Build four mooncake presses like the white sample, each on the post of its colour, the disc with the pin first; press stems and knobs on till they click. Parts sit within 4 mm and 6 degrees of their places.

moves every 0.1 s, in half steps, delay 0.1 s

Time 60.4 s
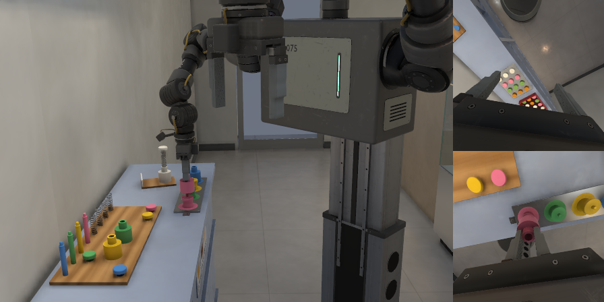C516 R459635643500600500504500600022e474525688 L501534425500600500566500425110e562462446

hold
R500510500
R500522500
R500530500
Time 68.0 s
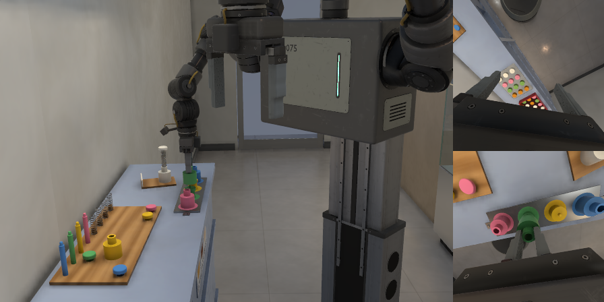C516 R460635664500600500504500600023e488518693 L501534425500600500566500425110e562462446

hold
R502510500
R500522500
R498530500
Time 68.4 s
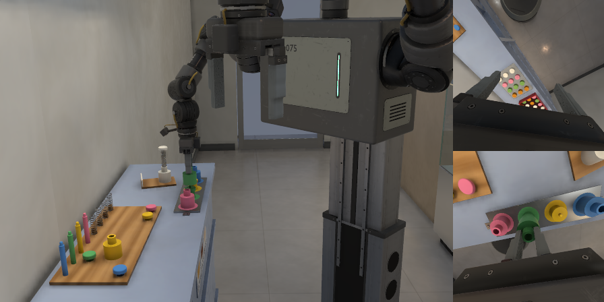C516 R460636664500600500504500600023e488519692 L501534425500600500566500425110e562462446

R498536500
R500542500
R500546500e476530493
R500536500
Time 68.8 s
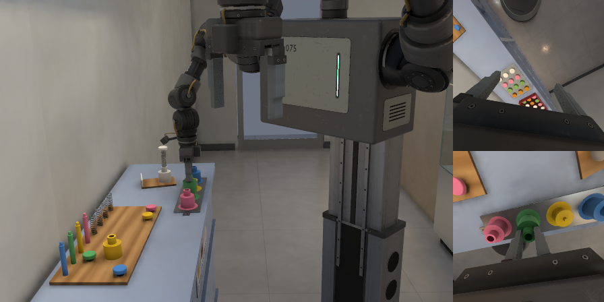C516 R459645664500600500504500600023e483523691 L501534425500600500566500425110e562462446

R502524500
hold
hold
hold
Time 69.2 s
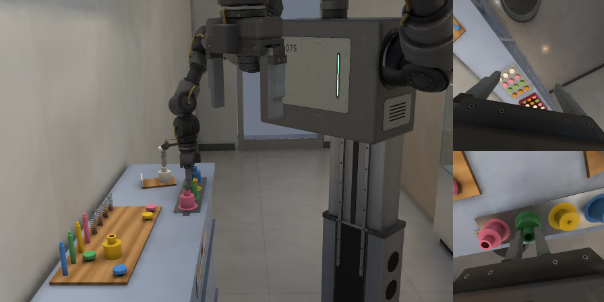C516 R460649664500600500504500600023e480526690 L501534425500600500566500425110e562462446

hold
R500500500500500500517
hold
hold
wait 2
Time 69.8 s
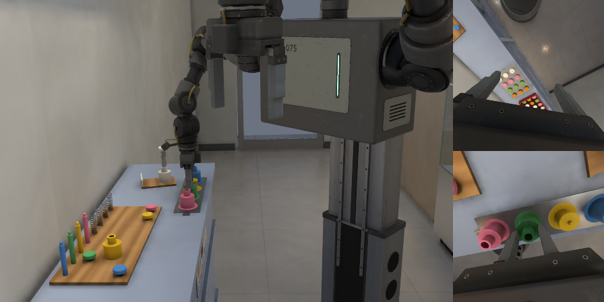C516 R460649664500600500504500600040e480526690 L501534425500600500566500425110e562462446

hold
R500474498
R496450493
R484448459
R466464418e455506482
